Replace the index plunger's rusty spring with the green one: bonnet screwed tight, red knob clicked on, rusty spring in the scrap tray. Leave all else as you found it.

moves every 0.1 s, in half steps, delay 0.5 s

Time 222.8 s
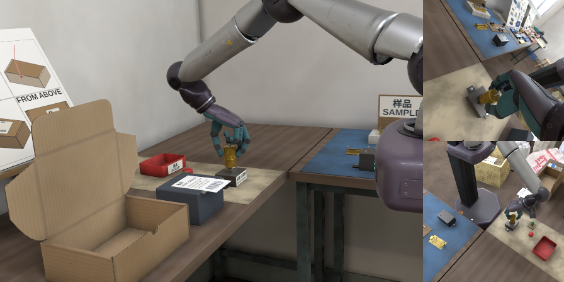C514 R506583551500600500600500497027t515525624i523567625m506566625r490540565l479540559e539490500

R502496498500400500500r500500497l501501498
R502496500500370500500r500500497l500500498
R502498500500360500500
R502498500502356500500r500501498l500500498
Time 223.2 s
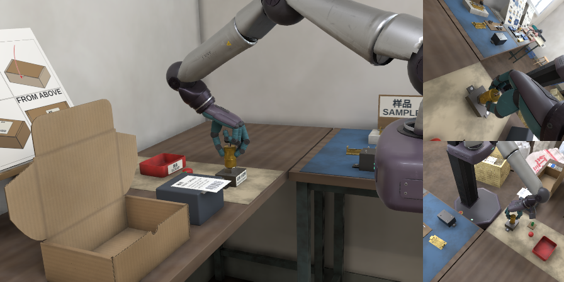C514 R506583551500600500600500498024t516527624i524566625m506565624r490540562l479540556e539490500

R500498498502354500500
R500496500500354500500t504529490i498486496r500501498l500501498e561428479
R498498500500354500500
R498498500500356502500
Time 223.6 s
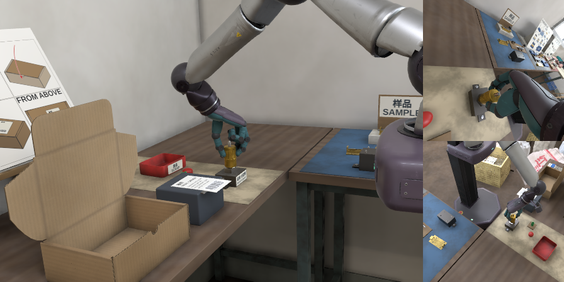C514 R507583552500600500576500565024t514526624i524565625m506564625r490540559l479540553e543477495

R498498498500356502500t504528490i498487496r499502499
R499498496500356502500t504527491i498488496m500488495
R499498496500356502500e557502531
R499498496500354502500t504526491m499489495
